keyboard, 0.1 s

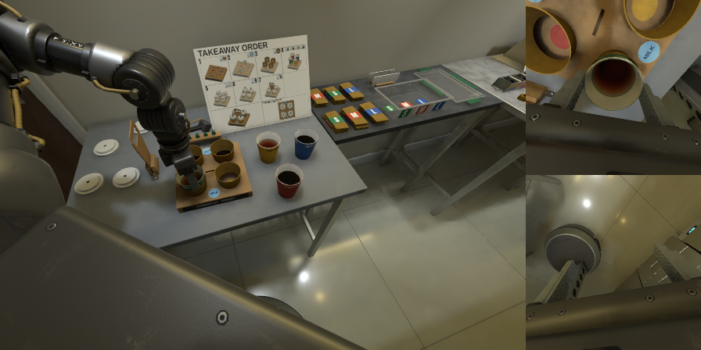R 578 318 -5, 0 100 0, 92 0 -39, 110. L -209 485 370, 0 100 0, 49 0 -87, 76. Base. Head 23 53. Camera 1379, 0 80 61, 100 0 0

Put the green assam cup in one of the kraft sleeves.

L> x2
